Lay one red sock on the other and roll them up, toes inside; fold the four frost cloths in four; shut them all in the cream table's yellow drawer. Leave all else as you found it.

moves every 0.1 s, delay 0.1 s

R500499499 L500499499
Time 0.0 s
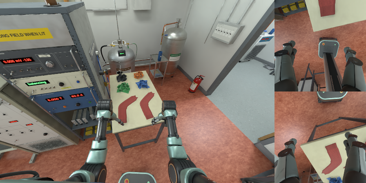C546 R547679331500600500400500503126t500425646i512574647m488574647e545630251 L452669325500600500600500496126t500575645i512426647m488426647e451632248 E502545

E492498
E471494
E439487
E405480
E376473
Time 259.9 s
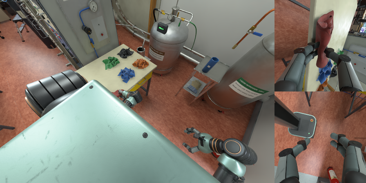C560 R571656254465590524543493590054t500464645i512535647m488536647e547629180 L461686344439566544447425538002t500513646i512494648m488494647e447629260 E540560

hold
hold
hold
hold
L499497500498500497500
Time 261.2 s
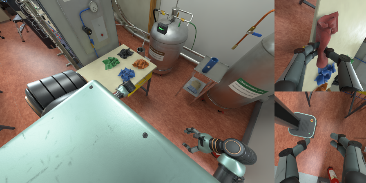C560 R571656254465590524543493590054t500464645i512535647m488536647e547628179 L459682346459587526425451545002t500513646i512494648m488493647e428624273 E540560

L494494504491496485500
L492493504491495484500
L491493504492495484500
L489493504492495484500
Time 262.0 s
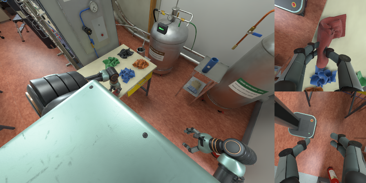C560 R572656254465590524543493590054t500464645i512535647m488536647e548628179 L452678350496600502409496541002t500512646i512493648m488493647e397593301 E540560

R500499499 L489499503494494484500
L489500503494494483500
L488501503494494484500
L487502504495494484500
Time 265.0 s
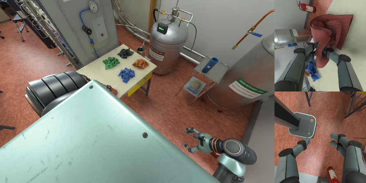C560 R572656254465590524543493590054t500464645i512535647m488536647e548628179 L434686356579561495439579503002t500512646i512493649m488493648e400597301 E540560

L533469503500503499500
L534472505500502499500
L537474506500502500500
L537475507500502500500
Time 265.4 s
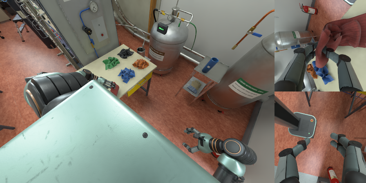C560 R572656254465590524543493590054t500464645i512535647m488536647e548628179 L447674358579560492440580506002t500512645i512493649m488493648e394587303 E540560

L539476507500503500500
L540477508500503499500
L541479507
L541481506500502499500
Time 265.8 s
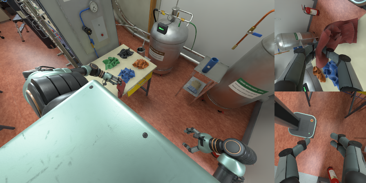C560 R572656254465590524543493590054t500464645i512535647m488536647e548628179 L463665361579561489440580508002t500512645i512493649m488493648e394583307 E540560

L540483504
L541484503
L541485501501501500500
L542486500
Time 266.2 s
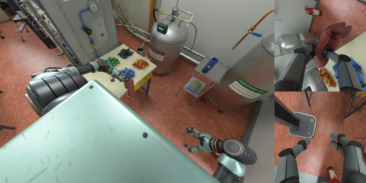C560 R572656254465590524543493590054t500464645i512535647m488536647e548628179 L479658364579560487441580509002t500512645i512493649m488493648e398589308 E540560

L544486500
L543487499
L543488498
L542490497
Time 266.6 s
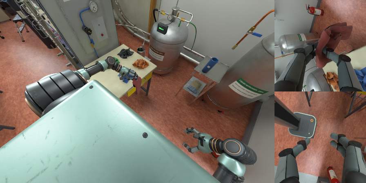C560 R572656254465590524543493590054t500464645i512535647m488536647e547628179 L497653364579560487441580510002t500512645i512493649m488493648e407599308 E540560

L536492496
L525495497500501500500
L513497498
hold
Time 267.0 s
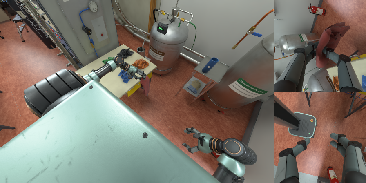C560 R571656254465590524543493590054t500464645i512535647m488536647e547628179 L511650363579560486441580510002t500512645i512493649m488493648e417608308 E540560

hold
hold
hold
hold
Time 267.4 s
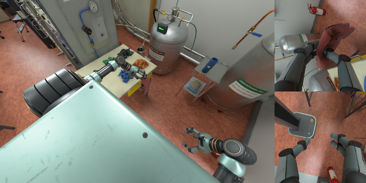C560 R571656254465590524543493590054t500464645i512535647m488536647e547628179 L512650363579560486441580510002t500512645i512493649m488493648e419608308 E540560

hold
hold
hold
hold
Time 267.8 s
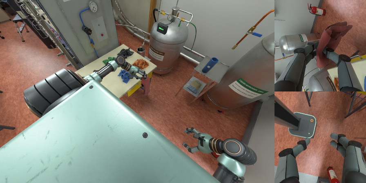C560 R571656254465590524543493590054t500464645i512535647m488536647e547628179 L512650363579560486441580510002t500512645i512493649m488493648e419608308 E540560

hold
hold
hold
hold
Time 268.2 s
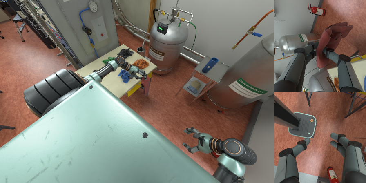C560 R571656254465590524543493590054t500464645i512535647m488536647e547628179 L512650363579560486441580510002t500512645i512493649m488493648e419608308 E540560

hold
hold
hold
hold
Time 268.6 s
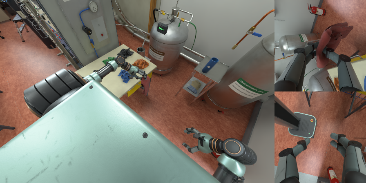C560 R571656254465590524543493590054t500464645i512535647m488536647e547628179 L512650363579560486441580510002t500512645i512493649m488493648e419608308 E540560

hold
hold
hold
hold
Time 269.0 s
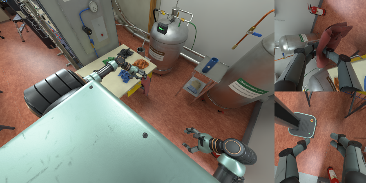C560 R571656254465590524543493590054t500464645i512535647m488536647e547628179 L512650363579560486441580510002t500512645i512493649m488493648e419608308 E540560

hold
hold
hold
hold
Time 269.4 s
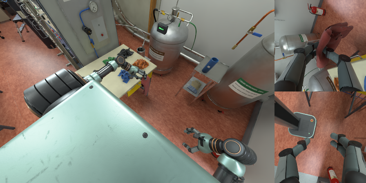C560 R571656254465590524543493590054t500464645i512535647m488536647e547628179 L512650363579560486441580510002t500512645i512493649m488493648e419608308 E540560

B501499503
B502496509
B503492517
B504489526
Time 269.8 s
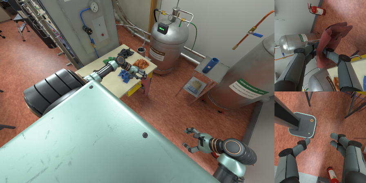C560 R572656254465590524543493590054t500464645i512535647m488536647e548628179 L513650363579560486441580510002t500512645i512493649m488493648e419608308 E540560

B506486533
B508483540
B510480547
B511478553
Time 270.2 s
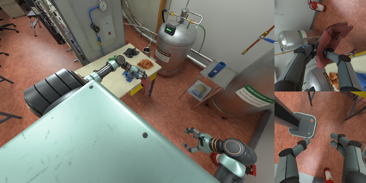C560 R572656254465590524543493590054t500464645i512535647m488536647e548628179 L513650363579560486441580510002t500512645i512493649m488493648e419609308 E540560

B512475559
B513472566
B515470571
B516470574
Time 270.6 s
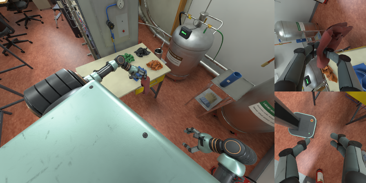C560 R572656254465590524543493590054t500464645i512535647m488536647e548628179 L513651363579560486441580510002t500512646i512493649m488493648e419609308 E540560

B517467580
B517466584
B518465584
B519465586
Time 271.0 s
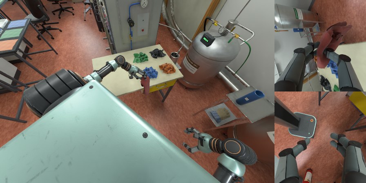C560 R572656254465590524543493590054t500464645i512535647m488536647e548628179 L512650363579560486441580510002t500512646i512493649m488493648e419609308 E540560

B519464588
B519464589
B519464588
B519464588
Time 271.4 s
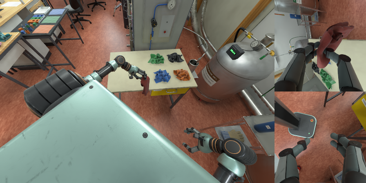C560 R571656254465590524543493590054t500464645i512535647m488536647e547628180 L512650363579560486441580510002t500512646i512493649m488493648e419609308 E540560

B518464586
B518464586
B517466582
B517467580
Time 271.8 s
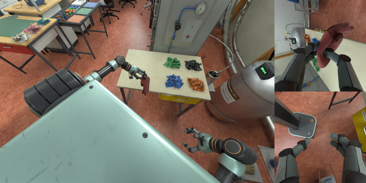C560 R571656254465590524543493590054t500464645i512535647m488536647e547628180 L512650363579560486441580510002t500512646i512493649m488493648e419609308 E540560

B516469575
B515471570
B513473566
B512475560
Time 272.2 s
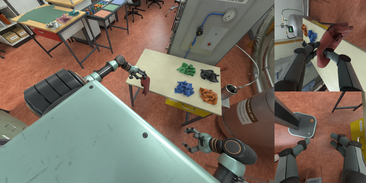C560 R571656254464590524543493590054t500464645i512535647m488536647e547628180 L512650363579560486441580510002t500512646i512493649m488493648e419609308 E540560

B510478553
B509481546
B508483540
B507486533
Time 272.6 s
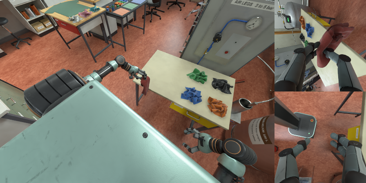C560 R571656254465590524543493590054t500464645i512535647m488536647e547628180 L512650363579560486441580510002t500512646i512493649m488493648e418608308 E540560

B505490525
B503493518
B501496510
hold
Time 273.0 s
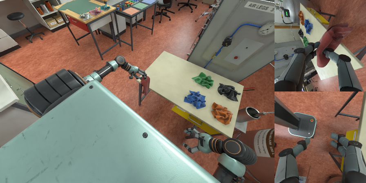C560 R571656254464590524543493590054t500464645i512535647m488536647e547628179 L512650363579560486441580510002t500512646i512493649m488493648e418608308 E540560

hold
hold
hold
hold
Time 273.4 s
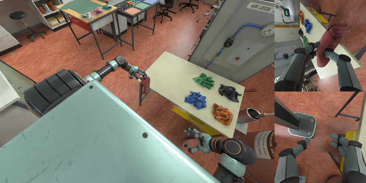C560 R571656254465590524543493590054t500464645i512535647m488536647e547628179 L512650363579560486441580510002t500512646i512493649m488493648e419608308 E540560

hold
hold
hold
hold
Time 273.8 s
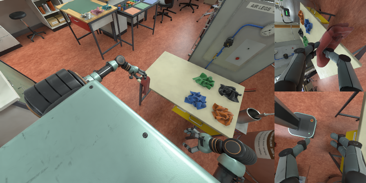C560 R571656254465590524543493590054t500464645i512535647m488536647e547628179 L512650363579560486441580510002t500512646i512493649m488493648e419608308 E540560

E499500
E487496
E461488
E427476
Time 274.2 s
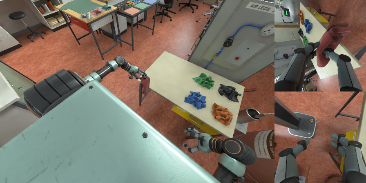C560 R571656255464590524542493591054t500464645i512535647m488536647e548628180 L511650363579560487441580510002t500512646i512493649m488493648e418609307 E540560

E393465
E369457
E359454
E363456
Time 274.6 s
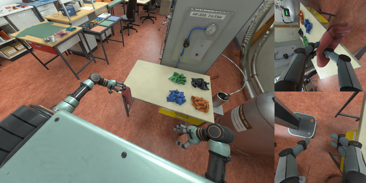C553 R557659277458590509507493600054t500464645i512535647m488536647e562631199 L462653357578560516441580488002t500512646i512493649m488493648e395611272 E519553

E384462
E417473
hold
hold
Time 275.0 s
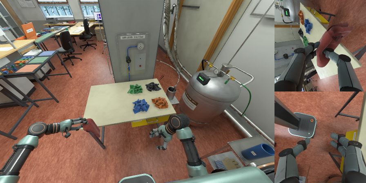C544 R524663297459590488457493590054t500464645i512535647m488536647e567635231 L402657321561560552454580461002t500512646i512493649m488493648e386616213 E489543

hold
hold
hold
hold
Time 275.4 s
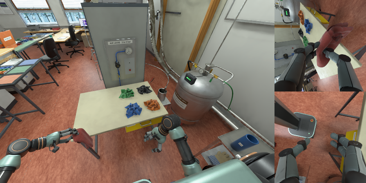C542 R519664299460590485451493587054t500464645i512535647m488536647e566636236 L395658313557560556457580457002t500512646i512493649m488493648e387616204 E485542

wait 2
L504496489
L507493478
L510490466
L513488461
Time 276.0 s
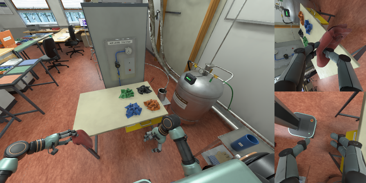C543 R518664299460590485451493587054t500464645i512535647m488536647e566636236 L396657309556560556457580457002t500512646i512493649m488493648e385613199 E485542

L512489465
L509491475
L505495489
L503498496
